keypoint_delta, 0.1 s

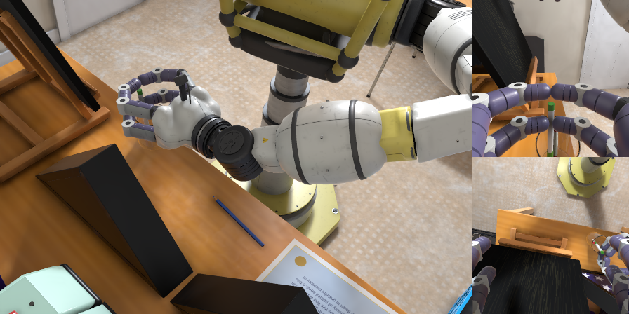R -286 609 1076, 0 100 0, 87 0 -50, 202, tips 29 -117 235, 29 116 235, -29 116 235, -29 -116 235. L -162 820 906, -68 20 71, 72 0 69, 0, tips 29 12 210, 29 -12 209, -29 -14 211, -29 16 211. Camera 977, 6 75 66, 100 -8 0

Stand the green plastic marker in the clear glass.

R500500500r500500500 L500504500503502503497502496t500504501i500497501m500500498r500499498
